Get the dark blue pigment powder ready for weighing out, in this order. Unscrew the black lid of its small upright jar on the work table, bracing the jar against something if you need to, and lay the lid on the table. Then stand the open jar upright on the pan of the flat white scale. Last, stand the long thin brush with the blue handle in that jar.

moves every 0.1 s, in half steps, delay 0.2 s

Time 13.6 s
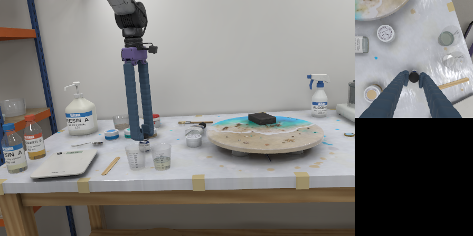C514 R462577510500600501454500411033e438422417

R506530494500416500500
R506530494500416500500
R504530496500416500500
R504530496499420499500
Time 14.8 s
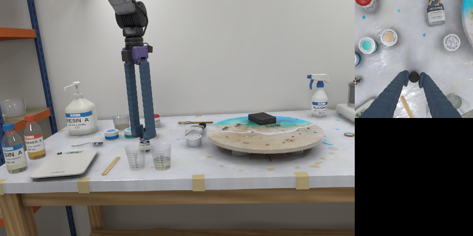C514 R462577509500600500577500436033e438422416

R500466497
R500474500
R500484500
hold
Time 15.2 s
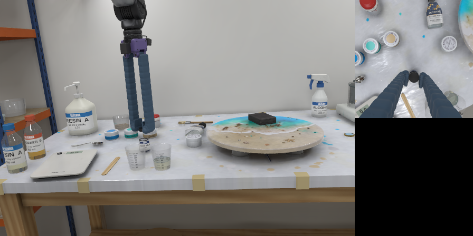C514 R462570509500600500577500436033e437418414

hold
R508498500500508500500
R518498502500518500500
R535500502500536500500
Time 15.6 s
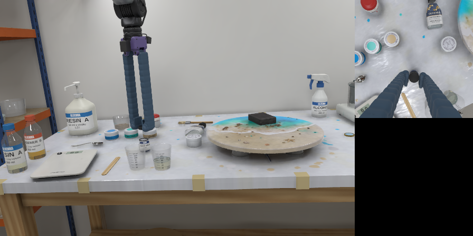C514 R463569509500600500577500436033e437418414

R552500505500552500500
R565500507500566500500
R566508505500574500500
R555520505501576499500
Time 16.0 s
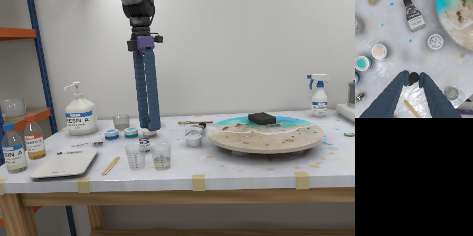C514 R471569510500600500553500415033e441421415

R542532503500578497500
R525550503500578497500
R511562500500574497500
R503560497501560499500
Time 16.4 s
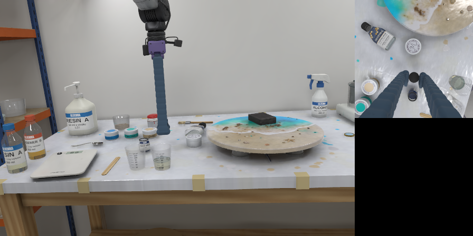C514 R481573511499600500505500400033e448427417

R499546499501540499500
R500534500501520499500
R500524500
R500508497
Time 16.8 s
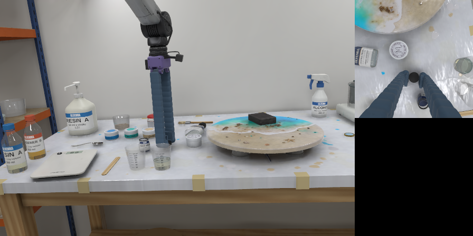C514 R483587511500600500460500409033e450433420

R501500499
hold
hold
R501496499500502500516
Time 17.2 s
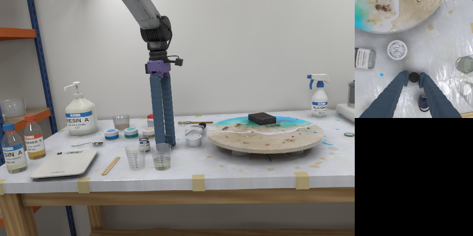C514 R483590511500600500459500409033e450434420

R500496497
hold
hold
R500494500
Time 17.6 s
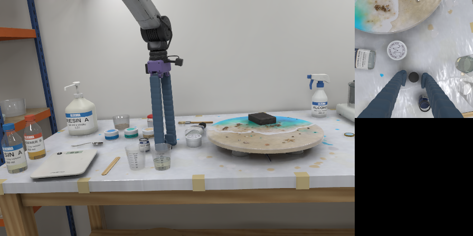C514 R483590511500600500458500409050e450434420

R500480500
R500464500501502501503
R497446497506522500500
R494434494513546499507
R487430493518564499500
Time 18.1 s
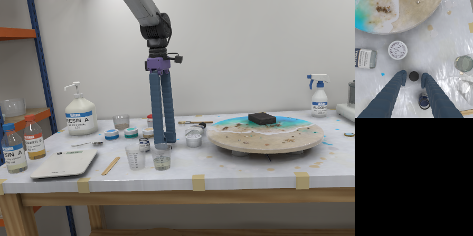C514 R482586511500600501457501410050e449432419

R480436491521574502504
R472452488523576506500
R464464482524572507504
R458480480522570509500
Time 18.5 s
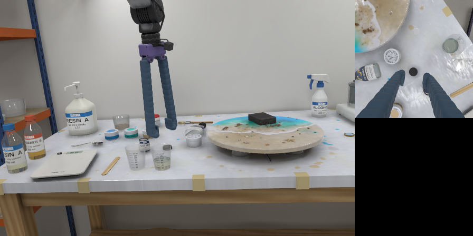C514 R480574510503599511428510432060e445414408

R451494478521566513504
R448502478521562516500
R449500477521558516500
R459500481517548514500
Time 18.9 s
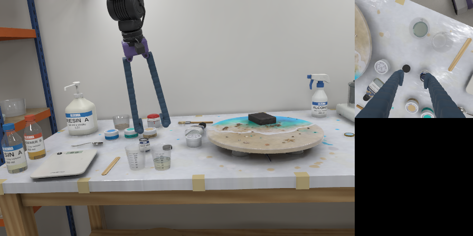C514 R470568507508595529402512487069e437398396

R473500487511532511500
R489500494504516507500
hold
R499498499
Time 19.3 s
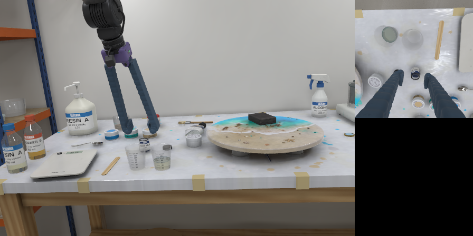C514 R461569503511592539403502523069e431392391

hold
hold
R501506504
R503524511
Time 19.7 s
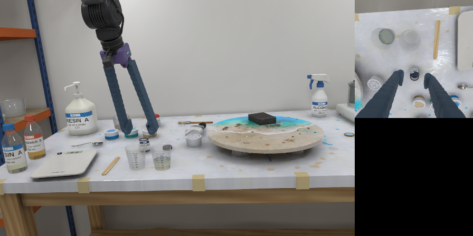C514 R461569502511592538403500526069e431392391

R505546520
R507564527
R508562526
R505544520503500500500
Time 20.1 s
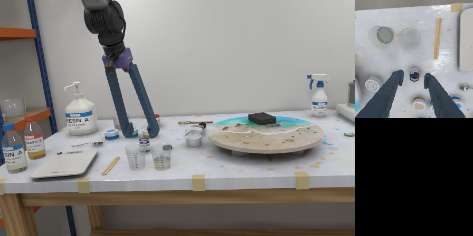C514 R461573504510592538403500525069e432396396

R503520509
R501506501
hold
R500496500500500500487
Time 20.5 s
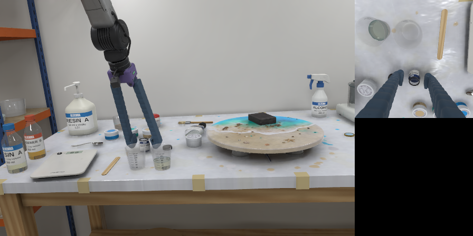C514 R463585509510592538403500525069e434404403

hold
R501498499
hold
hold
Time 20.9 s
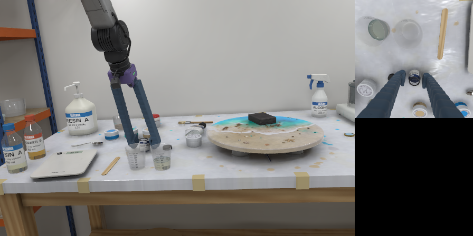C514 R463585509510592538403500525056e434404403

R500498500500500500472
hold
hold
hold
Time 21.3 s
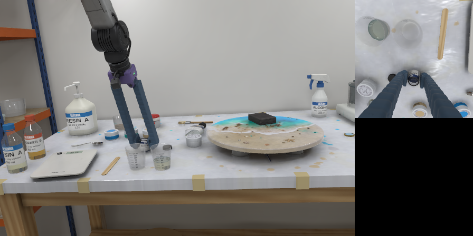C514 R463586509510592538403500525041e434404403

hold
R500488500
R500474500
R500462497
R500460497
R501470499
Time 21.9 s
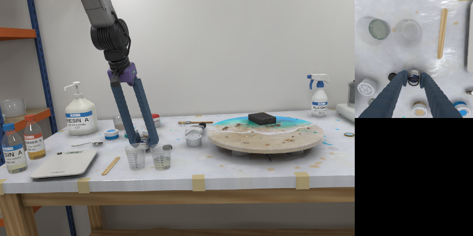C514 R463584510510592538403500525041e434403402

R501484501
hold
hold
R497496497
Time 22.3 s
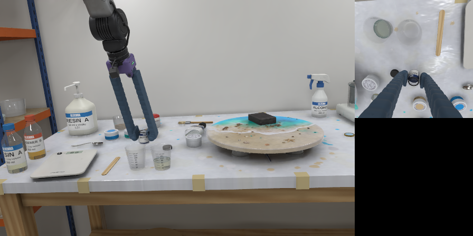C514 R463577509510592538403500525041e433400399

R490494493
R478492488500496500500
R455488477500492500500
R434484466500490500500
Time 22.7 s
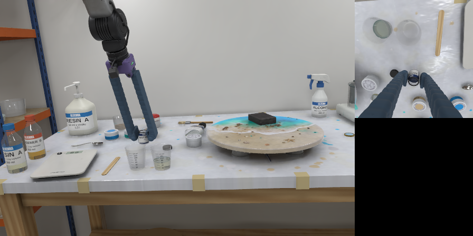C514 R462577509510592539403500525041e433399399

R413478459499488501500
R399478453497486503500
R396480450497486503500
R395484449497484503500
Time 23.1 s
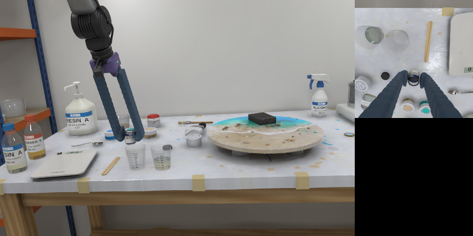C514 R448575503508591540402501519041e426394394

R393488447497484503500
R393492450497484503500
R392496452499484501500
R393500453499486501500
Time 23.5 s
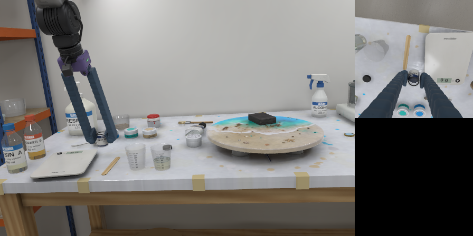C514 R425572492504591540400500508040e415387387

R410512459499488501500
R431520472497490500500
R459528487
R480530497
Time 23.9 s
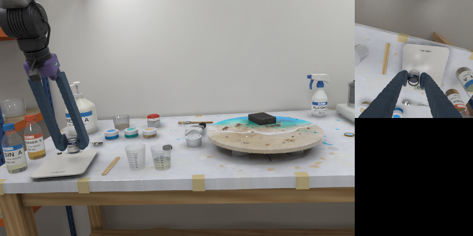C514 R406573483500591541400500498040e406384383

R493526501
R499516501
R499506499501500501500
hold
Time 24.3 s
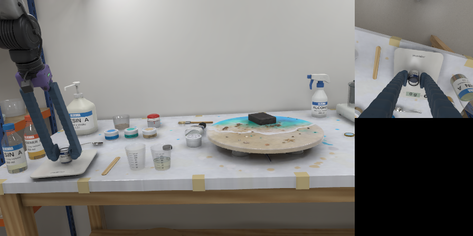C514 R399580480499592540400500495041e403387388

hold
hold
R500498500
hold
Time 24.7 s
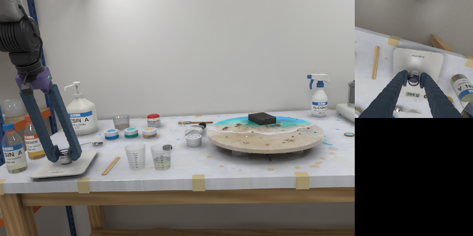C514 R399581480498592540400500495041e403388389

hold
hold
R501498499501500499521
hold
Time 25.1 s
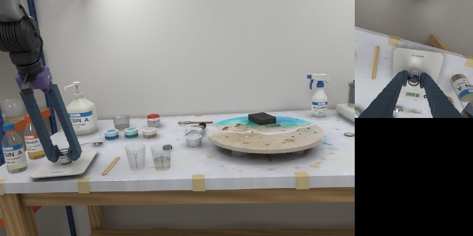C514 R399581480498592540400500495041e403388389

R501496499500500500500
hold
hold
R501492496497500500500
